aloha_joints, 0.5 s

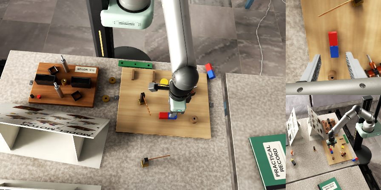R joints 71 40 -1 86 0 54 -75, 222 -561 94, 0 -2 -100, -6 100 -2, 48. Torso joints 487. Base. Camera 81 -922 923, 3 44 -90, 100 6 6
[1.244, 0.691, -0.015, 1.498, 0.002, 0.937, -1.313, 0.44, 0.487, 0.000, 0.000, 0.000]

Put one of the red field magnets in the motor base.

[1.259, 0.764, -0.006, 1.513, 0.014, 0.859, -1.330, 0.44, 0.487, 0.000, 0.000, 0.000]
